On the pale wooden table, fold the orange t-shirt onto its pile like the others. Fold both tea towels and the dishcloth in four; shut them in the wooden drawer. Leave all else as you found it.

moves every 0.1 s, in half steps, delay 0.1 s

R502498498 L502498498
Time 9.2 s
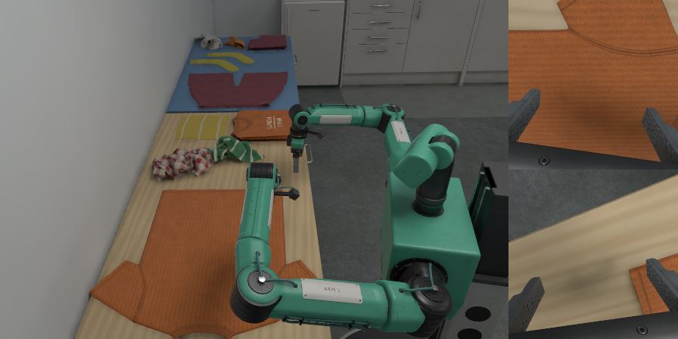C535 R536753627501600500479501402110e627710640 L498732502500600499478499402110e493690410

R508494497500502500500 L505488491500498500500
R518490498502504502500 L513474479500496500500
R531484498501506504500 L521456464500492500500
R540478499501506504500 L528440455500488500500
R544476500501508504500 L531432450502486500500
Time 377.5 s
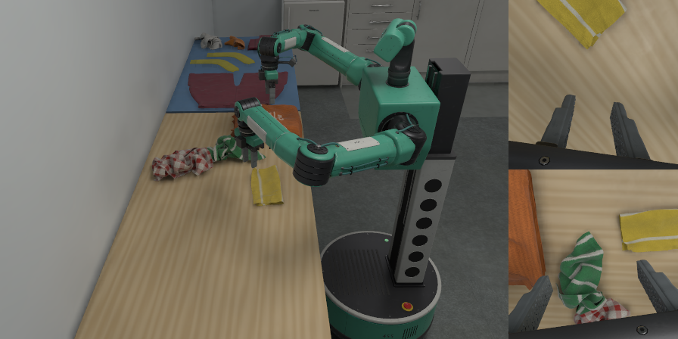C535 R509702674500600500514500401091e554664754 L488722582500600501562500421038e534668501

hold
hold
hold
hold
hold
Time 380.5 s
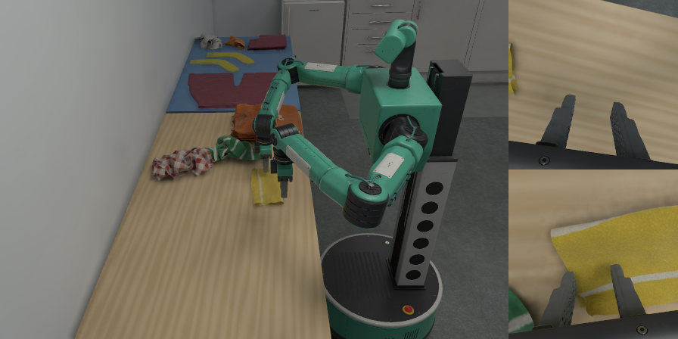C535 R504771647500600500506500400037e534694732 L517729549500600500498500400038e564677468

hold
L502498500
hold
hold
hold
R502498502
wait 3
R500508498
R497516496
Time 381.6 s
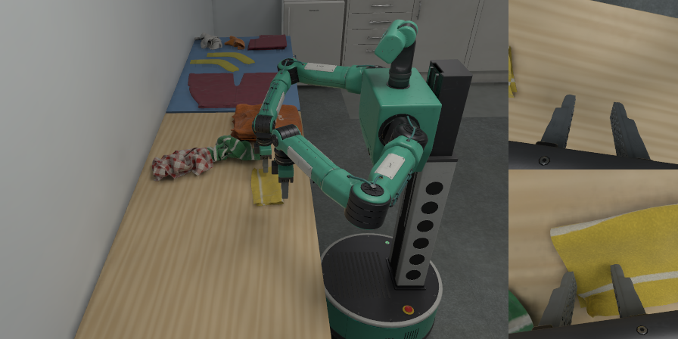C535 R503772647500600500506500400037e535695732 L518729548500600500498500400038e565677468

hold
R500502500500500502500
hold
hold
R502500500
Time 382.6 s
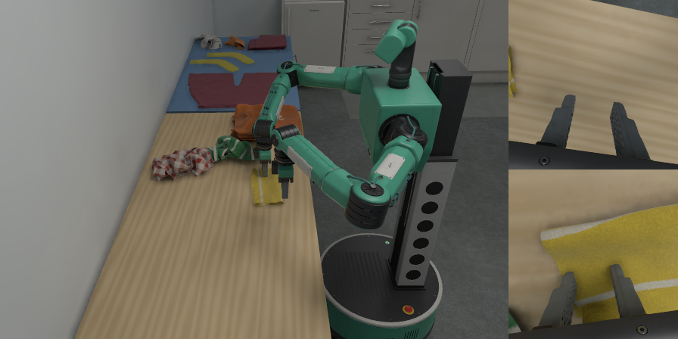C535 R503777647500600500506500400038e534698731 L518729548500600500497500400038e565677468

R502510502498500500508
R502508502498500500490
R502506500
R502506500498500500508
hold
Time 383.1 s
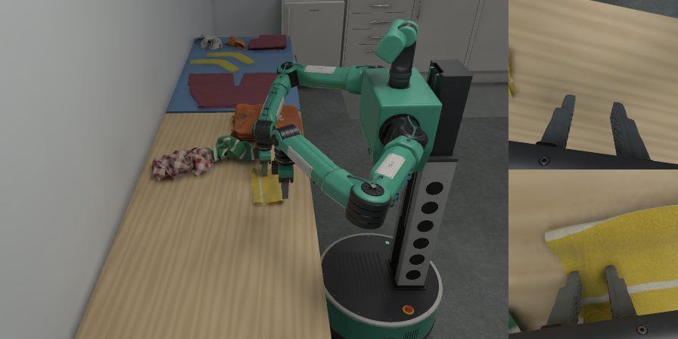C535 R503777647499600501506501400027e534698731 L518729548500600500498500400038e565677468

R502504502
hold
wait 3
R502506502498500500495
hold
R502504502
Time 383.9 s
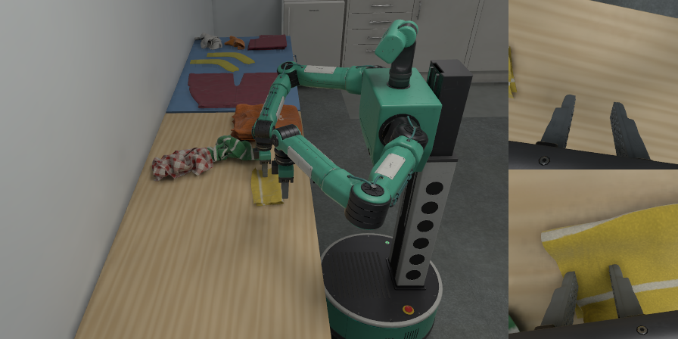C535 R503777647500600500506500400031e534698731 L518729548500600500497500400038e565677468

hold
R502504500500500500494
hold
hold
hold
R502506500498500500495
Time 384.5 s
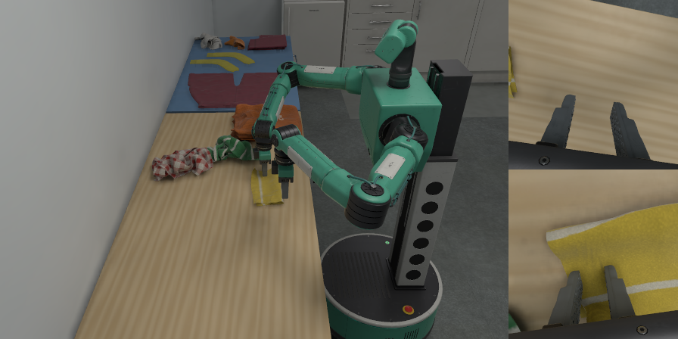C535 R502777647500600500506501400025e534698731 L518729548500600500497500400038e565677468

hold
R502504500
hold
R502504500498500500495
hold
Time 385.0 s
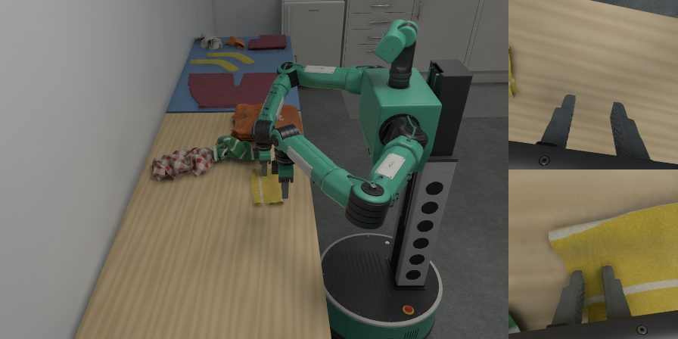C535 R502777647500600500506500400016e534698731 L518729548500600500497500400038e565677468

hold
hold
R502506500500500500495
hold
R502504500
hold
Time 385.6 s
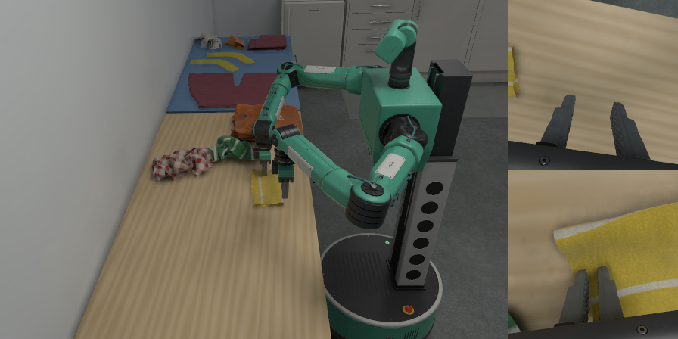C535 R502777647500600500506500400011e534698731 L518729548500600500497500400038e565677468

R502504500498500500497
hold
hold
hold
R504504501500500500495
hold
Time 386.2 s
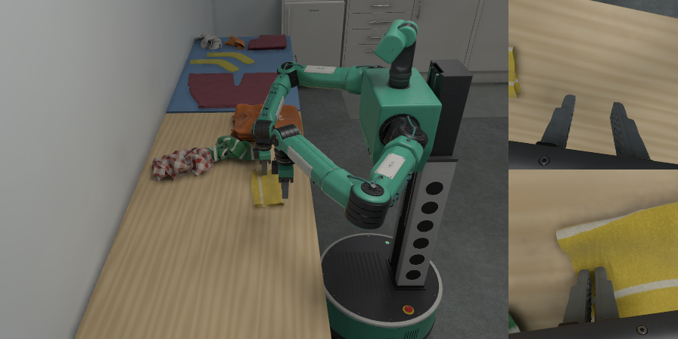C535 R502777647500600500506500400006e534698731 L518729548500600500497500400038e565677468

hold
R502506500
hold
R504504501
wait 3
R502500498500500500510
R502494498500500500515
R502486496
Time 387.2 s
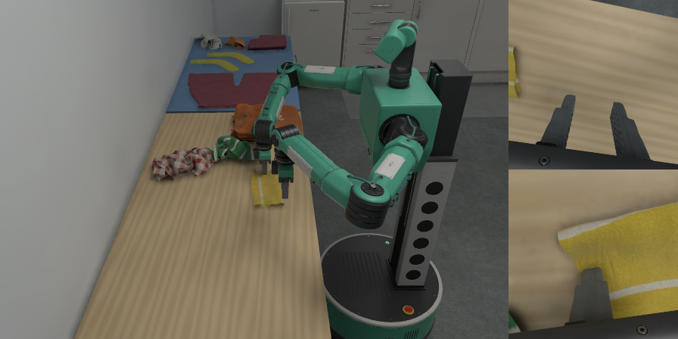C535 R502777647500600500506500400002e534698731 L518729548500600500498500400038e565677468

R503482492498500500526
R504486484
R503494480500500500514
R502498482
R502498488
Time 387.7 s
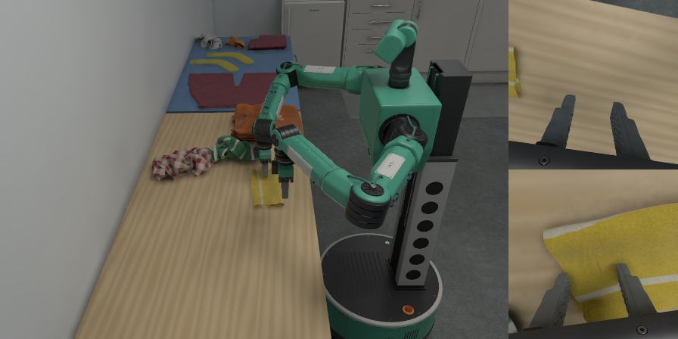C535 R503774643500600500506500400050e533697729 L518729548500600500498500400038e565677468

hold
hold
hold
R502506500
R502516500
R502522500
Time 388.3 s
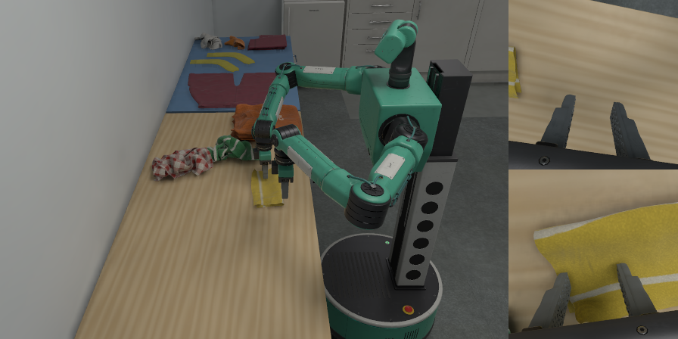C535 R503775642500600500506500400050e532698727 L518729548500600500497500400038e565677468

R502522502
R502518502
R502516502
R502512502
R502508502
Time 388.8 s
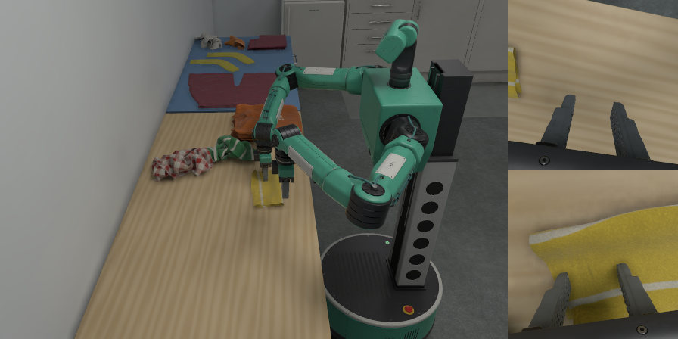C535 R503777641500600501506501400051e532699726 L518729548500600500498500400038e565677468

hold
R502506502
hold
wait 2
R502506502500500500500
hold
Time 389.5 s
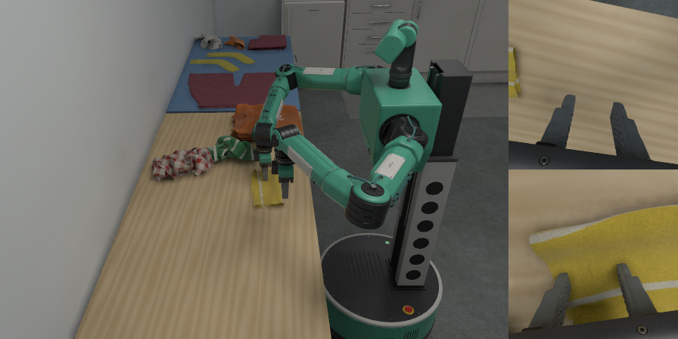C535 R503777641500600501506501400050e532699727 L518729548500600500497500400038e565677468

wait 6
R502506502500500500500
hold
hold
R502506502500500500500
hold
hold
hold
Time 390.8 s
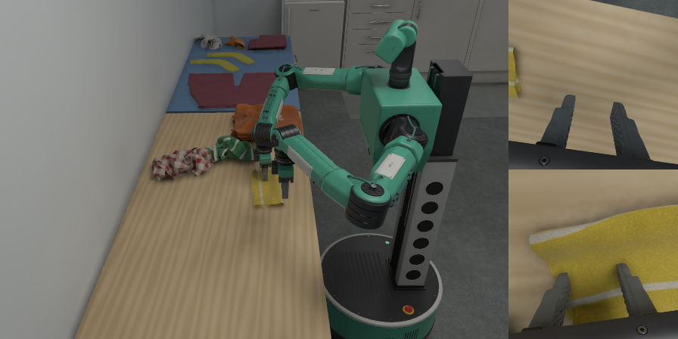C535 R503777641500600502506502400051e531699726 L518729548500600500498500400038e565677468

R502506502500500500492
hold
hold
hold
R502506502500500500494
hold
